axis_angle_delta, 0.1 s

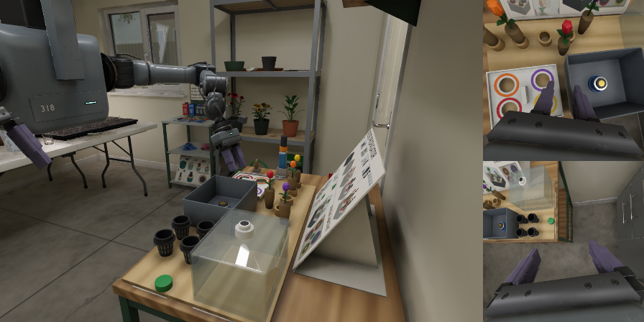R 383 -334 286, 44 21 -87, 16 -98 -15, 94. L 514 234 131, 45 -15 -88, -30 -95 0, 36. Base. Camera 850 -554 436, -36 88 -32, 93 38 0

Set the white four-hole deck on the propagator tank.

right position: 0.0 0.0 0.0; rotation: -0.91 0.07 -0.40 0.1
left position: -0.1 4.8 -1.2; rotation: -0.04 -0.29 0.96 8.4; gripper: 3.5
base: 0.0 0.0 0.0
